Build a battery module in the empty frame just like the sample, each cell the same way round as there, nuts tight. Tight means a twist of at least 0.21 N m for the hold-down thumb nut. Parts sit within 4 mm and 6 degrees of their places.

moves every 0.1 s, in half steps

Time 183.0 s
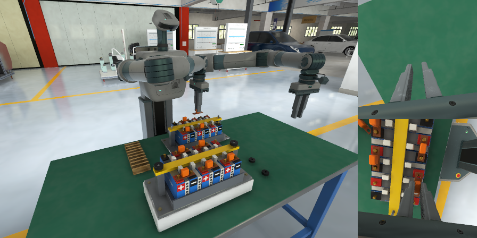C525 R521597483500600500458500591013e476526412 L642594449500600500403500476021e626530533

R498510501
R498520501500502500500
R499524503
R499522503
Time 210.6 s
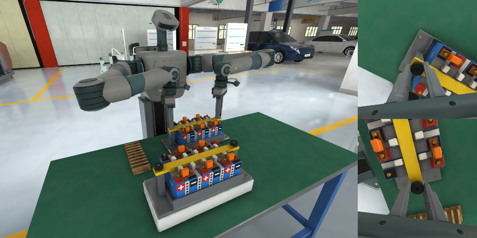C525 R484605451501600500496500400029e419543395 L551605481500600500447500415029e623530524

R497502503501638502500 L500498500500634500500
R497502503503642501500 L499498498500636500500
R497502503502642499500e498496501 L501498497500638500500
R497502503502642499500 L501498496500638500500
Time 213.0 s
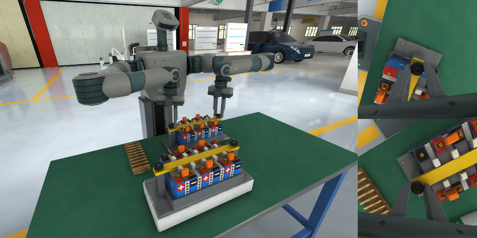C525 R484605450500600500597500475029e419538395 L551606481501600500579499438029e623534523

hold
hold
hold
R501502502500454500510 L494498500501454502510
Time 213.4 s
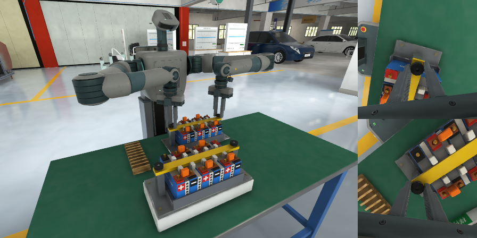C525 R484605450500600500595500468029e419538395 L551606481501600500575499434029e623534524

R501502502500408500508 L493498498501406502508
R499500503500374500500e500504500 L495498497500372500500
R499498503499362498500 L499498498498360501500e501492504
R499498504499360498500 L500498500498358501500
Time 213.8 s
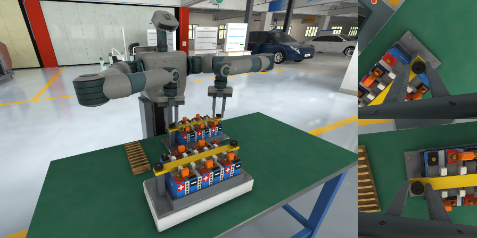C525 R484606450500600500596500528037e420539395 L550606480500600500599500489037e623534523

R499498504500358500500 L501498502498358501500
R499500504500358500500 L501500502500358500500
R499500503500358500500e500510500 L501500502500358500500
R499498503500358500500 L501498502500358500500
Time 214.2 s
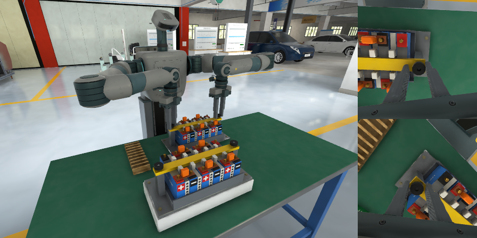C525 R484606451500600500544500590037e420540395 L551606480500600500575500566037e623533524

R499498503500358500500 L501498502500358500500
R497498503500358500500e498504501 L499500503500358500500e497494499
R499500503500358500500 L499500503500356500500
R496498501499358498500 L499498503500356500500
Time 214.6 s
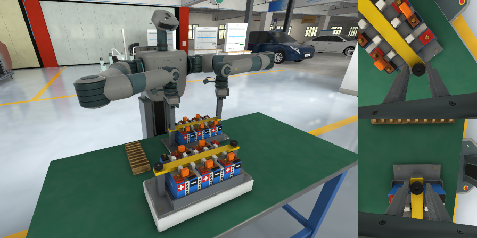C525 R484606451500600500473500596037e420541395 L551606481500600500512500599037e623532524

R498498501500358500500e497506499 L499496503500358500500
R496498501500360500500 L499498503500358500500
R498500501500360500500e498502501 L499498503500358500500e497490499
R499500503500358500500 L499500503500358500500
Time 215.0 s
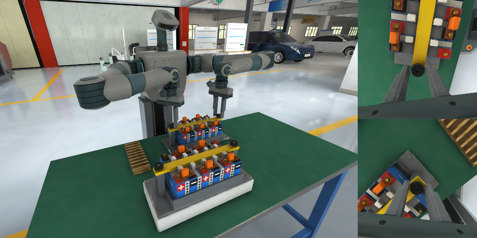C525 R484606451500600500411500545037e420542395 L551606481500600500434500575037e623532524

R498498501500358500500 L499498503500358500500
R498498501500358500500e498506501 L499498503500358500500
R498498501500358500500 L498498501500356500500
R500498500499358498500 L498498501500356500500
